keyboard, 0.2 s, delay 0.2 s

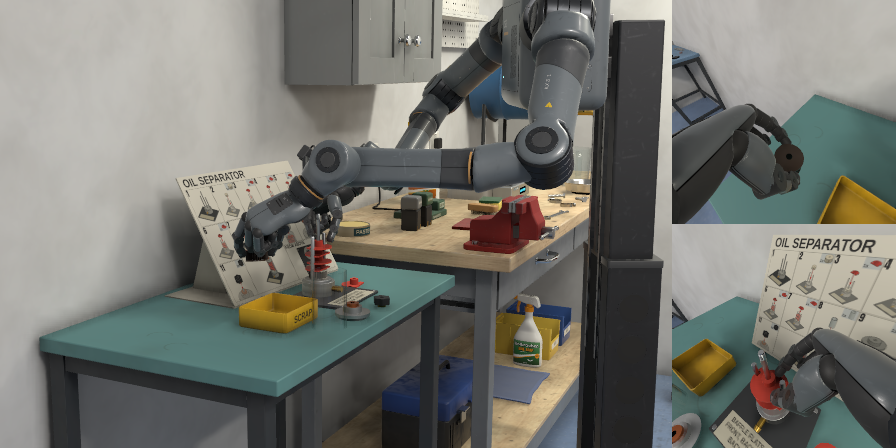R -30 373 1954, -1 80 -60, -98 12 18, 8, tips 17 29 124, 25 63 125, 6 45 63, -14 42 56. L -139 329 1579, -20 86 46, 86 -6 50, 21, tips 16 -21 123, 26 -72 125, 6 -45 63, -14 -43 56. Base. Camera 502, 0 17 98, 100 0 0

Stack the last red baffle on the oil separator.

R> d19 f29 w30 q6 j1 z18 thumb 0 -2 0 index 0 2 0 middle 0 1 2 ring 0 -1 3 L> x15
